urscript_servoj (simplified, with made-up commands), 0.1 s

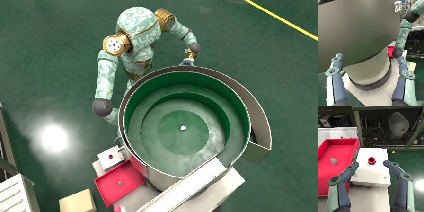R joints 59 50 -116 92 -143 106 77, 259 -384 99, -13 -90 -42, -99 13 2, 38, tips 0 -25 97, 0 24 97. L joints -1 49 -9 143 91 -34 33, 301 57 375, 40 -91 -7, -87 -35 -35, 83, tips 0 50 96, 0 -49 97. Torso joints 349. Camera 768 -566 1119, -43 41 -80, 70 72 -1
right: servoj([1.0352, 0.8719, -2.0184, 1.6018, -2.4990, 1.8422, 1.3440])
right: rq_move(138)
right: set_thumb([0.000, -0.025, 0.097])
right: set_index([0.000, 0.024, 0.097])
left: servoj([-0.0242, 0.8486, -0.1499, 2.4924, 1.5949, -0.5894, 0.5789])
left: rq_move(0)
left: set_thumb([0.000, 0.050, 0.096])
left: set_index([0.000, -0.049, 0.097])
set_torso([0.349])

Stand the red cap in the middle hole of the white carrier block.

right: servoj([1.0605, 0.8681, -2.0378, 1.6262, -2.4785, 1.8593, 1.3577])
right: rq_move(137)
right: set_thumb([0.000, -0.025, 0.096])
right: set_index([0.000, 0.025, 0.097])
left: servoj([-0.0266, 0.8475, -0.1507, 2.4904, 1.5967, -0.5892, 0.5729])
set_torso([0.350])
